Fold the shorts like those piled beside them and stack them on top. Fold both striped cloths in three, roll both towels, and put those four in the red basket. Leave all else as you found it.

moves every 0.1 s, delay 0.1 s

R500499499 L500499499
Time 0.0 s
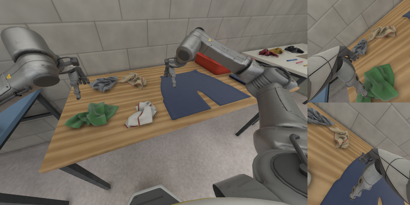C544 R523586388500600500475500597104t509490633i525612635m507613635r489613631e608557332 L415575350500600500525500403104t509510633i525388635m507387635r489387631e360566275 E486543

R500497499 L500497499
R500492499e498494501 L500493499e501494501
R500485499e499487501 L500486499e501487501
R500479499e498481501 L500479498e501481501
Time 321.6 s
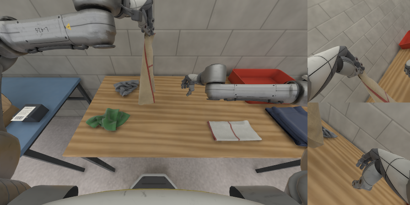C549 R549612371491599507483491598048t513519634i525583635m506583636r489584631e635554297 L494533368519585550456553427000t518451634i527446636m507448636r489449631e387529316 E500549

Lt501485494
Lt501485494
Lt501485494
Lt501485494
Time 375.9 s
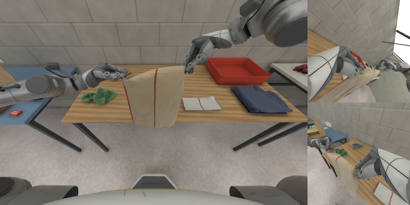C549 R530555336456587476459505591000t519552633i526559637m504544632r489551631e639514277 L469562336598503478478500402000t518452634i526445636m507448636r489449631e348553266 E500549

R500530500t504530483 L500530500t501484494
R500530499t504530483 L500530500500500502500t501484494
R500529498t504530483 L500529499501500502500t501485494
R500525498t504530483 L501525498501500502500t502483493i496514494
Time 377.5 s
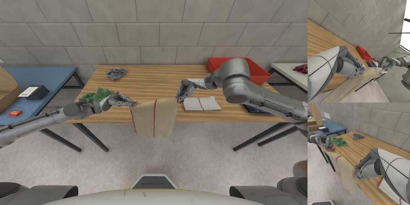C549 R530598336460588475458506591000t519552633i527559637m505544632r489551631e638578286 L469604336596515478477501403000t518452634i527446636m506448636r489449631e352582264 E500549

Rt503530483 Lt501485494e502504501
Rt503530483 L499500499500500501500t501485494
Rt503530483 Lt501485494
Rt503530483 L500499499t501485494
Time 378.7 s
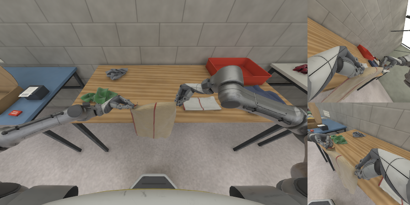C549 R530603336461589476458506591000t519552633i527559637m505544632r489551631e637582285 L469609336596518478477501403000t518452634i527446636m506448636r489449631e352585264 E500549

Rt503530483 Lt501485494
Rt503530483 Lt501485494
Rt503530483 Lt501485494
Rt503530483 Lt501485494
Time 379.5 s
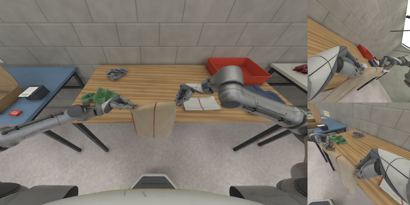C549 R530603336461589476458506591000t519552633i527559637m505544632r489551631e637582285 L469609336596517478477501403000t518452634i527446636m506448636r489449631e352585264 E500549

Rt503530483 Lt501485494
R501505504501502499500t503530483 L500505503499499500500t501485494
R500515513503504497500t503530483 L500513509498498501500t501485494
R500523519505505496500t503530483 L501518514497498502500t501485494
R499525521505506496500t503530483 L501520516496498503500t501485494
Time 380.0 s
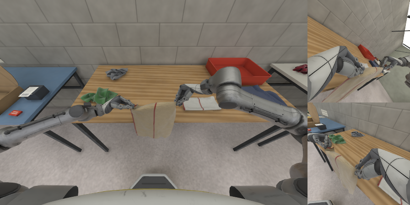C549 R531606339462590478461505592000t519552633i527559637m505544632r489551631e636584286 L469612338596517479478500402000t518452634i527446636m506448636r489449631e353585265 E500549

R500525520505507496500t503530483 L500520516496498503500t502483493i495512495
R500524520506507496500t503530484 L499520515496498503500t502479491i494514494m499507496
R500524520506506496500t503530484 L499520514496497503500t502482492i495513494
R499525520506506496500t503530484 L500520515496497503500t502480491i495515494
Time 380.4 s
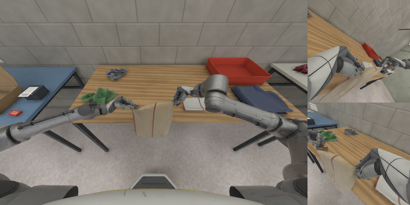C549 R531616348466593488469501595000t519552633i526559637m505544632r489551631e631593287 L469621345596519480481493402000t518451634i527446636m506448636r489449631e356586271 E500549

R500523522505506496500t503530484 L500518518496497503500t502483493i495513494
R500519524504505497500t503530483 L500515521496498503500t501486494i494511496m500506497
R500515525503504497500t503530483 L500511524496498503500t502482493i493512495
R500514526502504497500t503530483 L500511524495499503500t502479491i494517493m500508496
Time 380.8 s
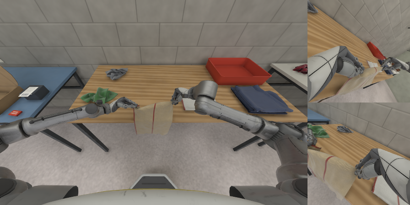C549 R531626358470595496476496597000t519552633i526559637m505544632r489551631e625600289 L469628353596522482485487402000t518451634i527445636m505448636r489449631e359586278 E500549

R500514526502504497500t503530483 L500511524495499503500t503475488i494519491m500509495
R499514526503504498500t503530483 L500511524496498503500t502478489i495518492m500508495
R500514526503504498500t503530483 L500510524496498503500t503475488i493517492
R500515526503504497500t503530483 L500511524496498503500t503473486i493520490m500509494
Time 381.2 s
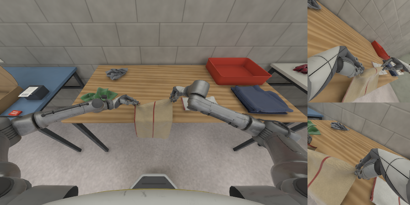C549 R530632369473596500481495598000t519552633i526559637m505544632r489551631e620604292 L469633363595524482487480403000t518450634i526445636m506449636r489449631e363586285 E500549

R500515526503504497500t503530483 L500511525496498503500t504470484i493522489m500510494
R500514526502505497500t503530483 L500511524496498503500t503473487i492518492m499510495e515501520
R500512526502504498500t503530483 L500508525496498503500t503470484i492520490m497511494
R500509527503503498500t503530483 L500505526496499503500t504469483i492522489m498512494
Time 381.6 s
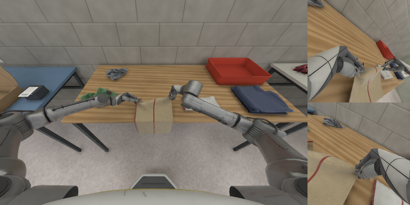C549 R531639381477597504486493599000t519552633i526560637m505544632r489551631e613607296 L469638374595526483490473404000t519450633i527445636m508448636r489449631e369588292 E500549

R500507528503503498500t503530483e485499514 L501504527497500503500t504469483i492523489
R500506528503503498500t503530483 L501503528497499503500t503474486i493523489m502505497
R501506529503502497500t503530483 L500503528497499503500t501482491i494518492m502501499
R500506529503502497500t503530484 L500502528497499503500t501488495i495516494m501499500
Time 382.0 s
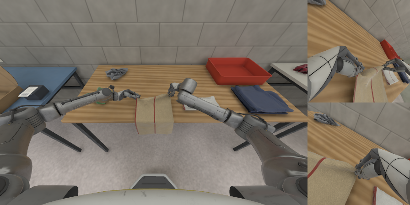C549 R530642393480598508490490599000t519552633i526560637m505544632r489551631e607606302 L469641385594528482491468406000t519447633i527443637m505455632r489450631e375589299 E500549

R500506528503502498500t503530484 L500503527497499503500t501490496i498518494
R500506527503503498500t503530483 L501502528497499504500t501488495i500521493
R500505527503502498500t503529483 L501503527498500503500t501484493i493519493m500501500
R500504525t503529483 L501502525499500502500t501488495i493515494e528502520
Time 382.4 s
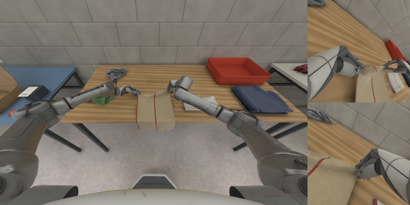C549 R531646405484598512492487599000t519552633i527560637m505544632r489551631e600606307 L469642397593531481494463407000t519447633i529444636m506454633r489449631e384590307 E500549

R500504523502501499500t503529483 L501502523499500502500t501490496i493513495m500500501
R500502522503501498500t503530483 L501500523499500502500t501488495i494516494m501500500
R500503522t503530484 L501502522499500502500t501489495i494515494
R500502523503500499500t503530484 L500501523499500502500t501489495
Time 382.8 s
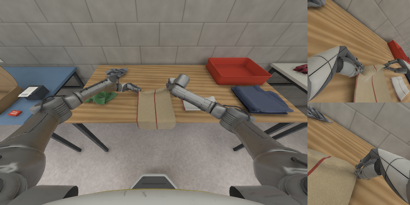C549 R530648415487598514493485599000t519552633i526560637m505544632r489551631e592605311 L469644407592533480494461408000t519448633i526442637m506454633r489449631e394590313 E500549

R501502516502500499500t503530483 L500501516499501502500t501489495
R501500507t503529483 L501499507t501486493i494517493m500501499
Rt503529483 Lt501488495i494515494
Rt503529483 Lt501489495m500499500
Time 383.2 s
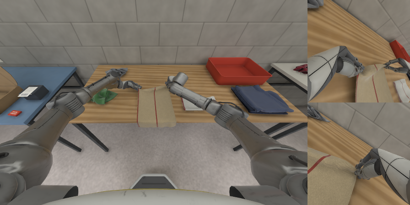C549 R530649422488598516493483598000t519552633i527560637m505544632r489551631e587603314 L469645414591534478493459409000t519448633i527443636m506454633r489449631e404590318 E500549

Rt503530483 Lt501489495i496516494
Rt503530483 Lt501489496
Rt503530483 Lt501489496
Rt503530483 L501498498t501490496
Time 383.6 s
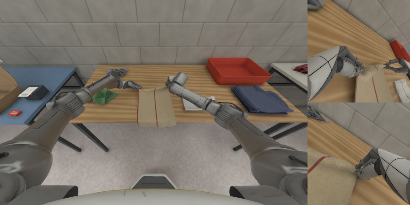C549 R531649423488598516493483598000t519552633i526560637m505544632r489551631e588603314 L469645414591535478493460409000t519447632i528442637m506454632r489449631e404590319 E500549

Rt503530483 Lt500490495
Rt503530483 Lt500490495
Rt503530483 Lt500490495
Rt503530483 Lt500490496
Rt503530483 Lt501490496m500500501
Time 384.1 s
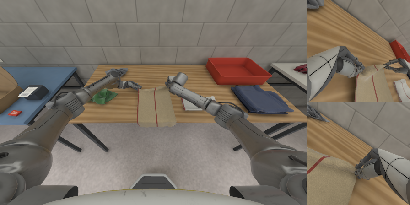C549 R530649423488598516493483598000t519552633i526560637m505544632r489551631e587603314 L469645414591535478494460409000t519447632i528443637m506454632r489449631e404590319 E500549

Rt503530483 Lt501490496
Rt503530483 Lt501489495
Rt503530483 Lt501489495
Rt503530483 Lt501489495
Rt503530483 Lt501489495
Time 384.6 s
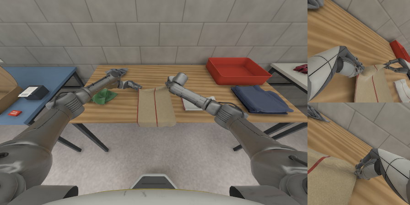C549 R530649423488598516493483598000t519552633i526560637m505544632r489551631e587603314 L469645414591535478494460409000t519448633i528443637m506454633r489449631e404590319 E500549

Rt503530483 Lt501489495
Rt503530483 Lt501489495
Rt503530483 L500499498500495500500t501489495
Rt503530483 L499499497500489501500t501489495
Rt503530483 L498499496500484501500t501489495
Rt503530483 L498499496500483500500t501489495e477480496
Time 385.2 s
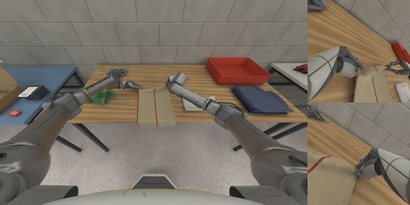C549 R530649422488598516493483598000t519552633i526560637m505544632r489551631e587603314 L469645414592535485500459409000t519448632i528443637m506455633r489449631e399590317 E500549

Rt503530483e498497503 L501499496501485499500t501489495
Rt503530483 L502499496500488499500t501489495
Rt503530483 L508500495499491499500t501489496
Rt503530483 L503500495499491500500t501489496
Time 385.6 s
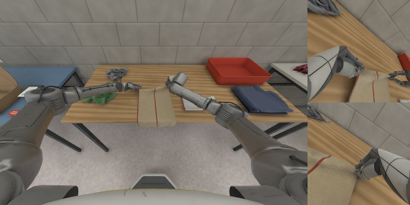C549 R531649423488598516493483598000t519552633i526560637m505544632r489551631e588603315 L469645415594535504519460411000t519448632i528443637m506455633r489449631e392578318 E500549

Rt503530483 L497498496500488500500t501487495
Rt503530483 L494498497500484501500t501484493i493518493m500501499
Rt503530483 L497500497500483501500t502481491i493519492m500502499
Rt503530483 L499501497500483502500t502478489i493522491m500503498
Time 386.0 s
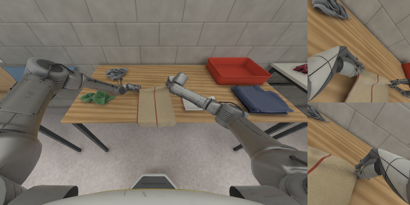C549 R530649422488598516493483598000t519552633i526560637m505544632r489551631e588603315 L468645414592533520533459415000t519447633i528442637m506454633r489449631e404555328 E500549

Rt503530483 L500502497500489502500t503475486i494526488m500504497
Rt503530483 Lt503471484i496529487m500505497
Rt503530483 L500501498499499500500t503474486i493526488m500505497
Rt503530483 Lt501482492i493520492m500503499
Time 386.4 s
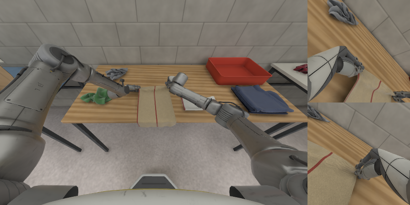C549 R530649423488598516493483598000t519552633i526560637m505544632r489551631e588603315 L467645414587535535547460421000t519446632i528443637m506453633r489449631e413548331 E500549

Rt503530483 Lt500490496i494515495m500501500
Rt503530483 Lt500490496
Rt503530483 Lt500490496
Rt503530483 Lt501490496
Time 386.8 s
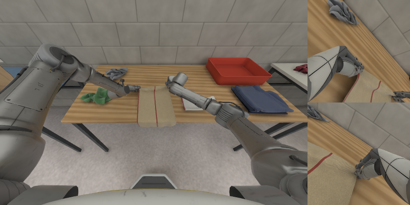C549 R530649423488598516493483598000t519552633i526560637m505544632r489551631e588603315 L467645414587534535547460422000t519447633i526441637m506454633r489449631e414548331 E500549

Rt503530483 Lt501490495
Rt503530483 Lt501490495
Rt503530483 Lt501490496i496517494
Rt503530483 Lt500495497i497511496m500495500r500496501
Rt503530483 Lt498508500i499500498m501485502r500492500
Rt503530483 Lt497518501i498495498m501481502r500483500
Rt503530483 Lt496523502i499490499m501476504r500487500
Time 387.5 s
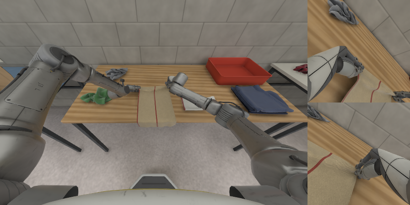C549 R530649423488598516493483598000t519552633i526560637m505544632r489551631e588603315 L467645414587535535547460422000t519447632i527441637m506453631r489445631e414548331 E500549

Rt503530483 Lt495527504i499491499m501474506r500491500
Rt503530483 Lt494532506m501471508r500495500
Rt503530483 Lt493537508i499497500m501468510
Rt503530483 Lt492541508m501464510
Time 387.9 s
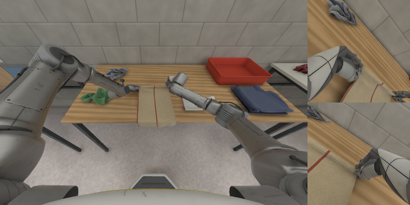C549 R530649423488598516493483598000t519552633i526560637m505544632r489551631e588603315 L467645414587535535547459422000t520447627i525431635m506448627r489431631e414548331 E500549

Rt503530483 Lt492546508m501461511r500499500
Rt503530483 Lt497519502m501486503
Rt503530483 Lt502490500m500510499
Rt503530483 Lt503482499m500516498
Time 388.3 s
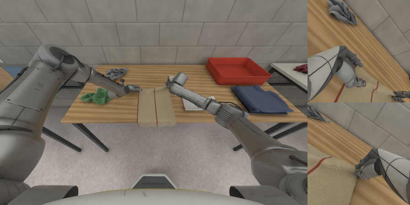C549 R530649423488598516493483598000t519552633i526560637m505544632r489551631e588603315 L467645414587535535547459422052t512489635i525430636m507412637r489429631e414548331 E500549

Rt503530483 Lt502485499m500513498
Rt503530483 Lm500506499
Rt503530483
Rt503530483
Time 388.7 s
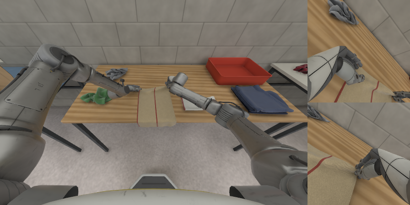C549 R530649423488598516493483598000t519552633i526560637m505544632r489551631e588603315 L467645414587535535547459422025t515471634i525430636m507429635r489429631e414548331 E500549

Rt503530483
Rt503530483 L500499499t500501500i500498500m500499500r500498500
Rt503530483 L494497501t499504500i500495500m500495500r500495500
Rt503530483 L485495504t499508500i500492500m500492500r500492500
Rt503530483 L478493507t499509500i500491500m500491500r500491500
Rt503530483 L478493507
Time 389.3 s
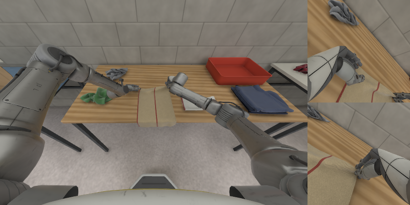C549 R530649423488598516493483598000t519552633i526560637m505544632r489551631e588603315 L465645415587535535547459422033t515474634i525425636m507425635r489424631e411548330 E500549

Rt503530483 L484492504502503505500
Rt503530483 L492491501504507510500e506490501
Rt503530483 L497489499506508514500e512485503
Rt503530483 L499490499506509515500e514485503
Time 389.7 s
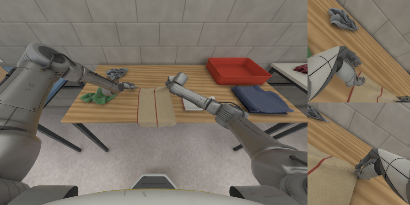C549 R531649422488598516493483598000t519552633i526560637m505544632r489551631e588602315 L458642417586539532546465419045t514480634i525419636m507419635r489418631e409545329 E500549

Rt503530483 L499489499506509514500e511488503
Rt503530483 L498491499506509514500e512490503
Rt503530483 L497490499506508514500
Rt503530483 L498491498506509514500
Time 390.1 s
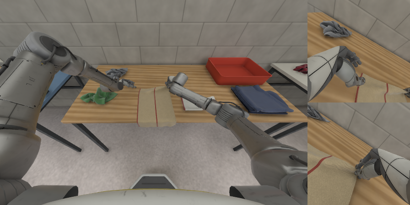C549 R530649423488598516493483598000t519552633i526560637m505544632r489551631e588603315 L457639417580554525541481411045t514480634i525419636m507419635r489418631e413539330 E500549

Rt503530483 L499489498506509514500e507491501
Rt503530483 L499490498506509515500e507490500
Rt503530483 L498490499506508514500e507491500
Rt503530483 L498490499506509514500e508491500
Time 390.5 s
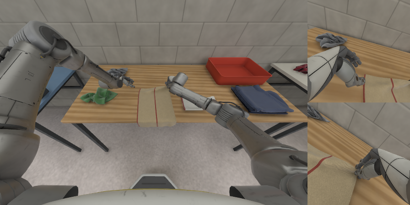C549 R530649422488598516493483598000t519552633i526560637m505544632r489551631e588603315 L455636417570568521532497405045t514480634i525419636m507419635r489418631e416532330 E500549

Rt503530483 L498491498505509514500e509491500
Rt503530483 L499491498505509514500e510491500
Rt503530483 L505494498503508515500e518492502
Rt503530483 L510496499500507515500e527492503
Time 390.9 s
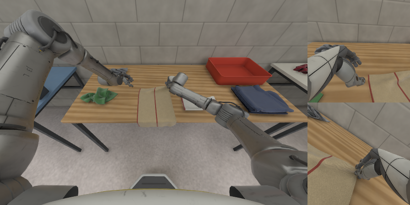C549 R530649422488598516493483598000t519552633i526560637m505544632r489551631e588603315 L454633416558579519519509402045t514480634i525419636m507419635r489418631e420527330 E500549

Rt503530483 L514497500498506515500e530493503
Rt503530483 L514498500497506514500e526497503
Rt503530483 L510497501498504509500e516500502
Rt503530483 L504499499499502504500e506504502
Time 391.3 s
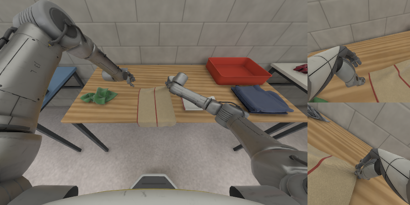C549 R530649423488598516493483598000t519552633i526560637m505544632r489551631e588603315 L458632417542590513507511401045t514480634i525419636m507419635r489418631e430522331 E500549

Rt503530483
Rt503530483
Rt503530483
Rt503530483
